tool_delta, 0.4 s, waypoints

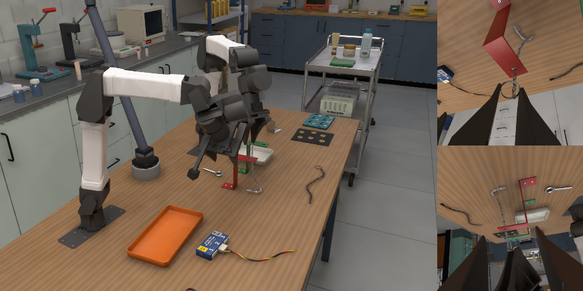R 13 501 942, 31 74 60, -89 1 45, 60. L 89 501 1071, 13 93 -34, 92 1 39, 23. Camera 677, 0 43 90, 100 1 0

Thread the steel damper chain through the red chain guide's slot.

R500500500500499500500 L505503522498521502491
